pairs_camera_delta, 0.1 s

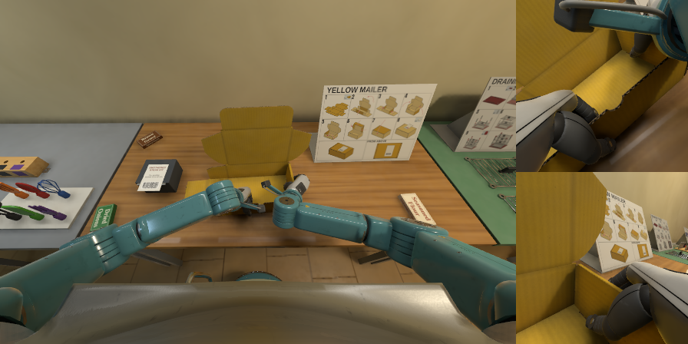R 127 40 668, -14 0 99, 85 -51 12, 7, tips 16 31 124, 21 57 124, 4 48 126. L -32 138 609, 17 75 64, -3 65 -76, 0, tips 17 -38 123, 21 -52 124, 4 -51 123. Base. Head 0 55. Camera 593, 0 -58 -82

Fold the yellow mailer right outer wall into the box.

R: position x=+2 y=+3 z=+11 rotation rx=+0.6 ry=+0.4 rz=+0.0 grip=-7 thumb thumb_x=+0 thumb_y=+7 thumb_z=-2 index index_x=+0 index_y=-1 index_z=-1 middle middle_x=+0 middle_y=-3 middle_z=-2 | L: position x=-3 y=+11 z=+6 rotation rx=-1.1 ry=-0.5 rz=+0.5 thumb thumb_x=-1 thumb_y=-6 thumb_z=-2 index index_x=+0 index_y=+4 index_z=-1 middle middle_x=+0 middle_y=+0 middle_z=+1 | base forward=+0 left=+0 turn_left=+0.0
